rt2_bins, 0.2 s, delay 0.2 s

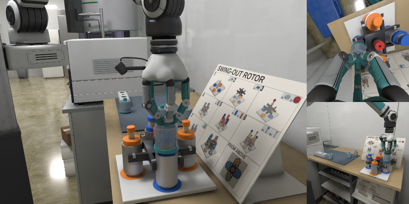R 229 -629 188, -2 -3 -100, 100 -6 -2, 12, tips 0 -13 147, 12 -4 146, 8 11 146, -9 12 146, -14 -5 147. Base. Camera -87 -1059 376, 53 80 -27, 83 -56 -3

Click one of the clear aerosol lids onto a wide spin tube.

0 128 128 121 128 128 128 255 128 128 128 129 128 129 129 129 129 128 128 128 128 128 128 128 128 128
